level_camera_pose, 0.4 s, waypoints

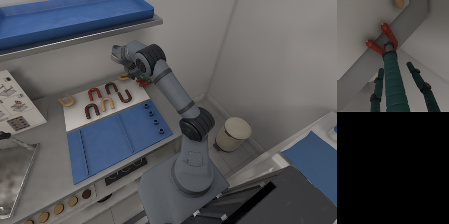R -143 602 736, 27 83 48, -59 -25 77, 82. Base. Camera 668, 0 81 59, 100 0 0
R464651434527583548441475577082 B500500500

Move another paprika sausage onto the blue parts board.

R468652437527584548444473578082 B500501500
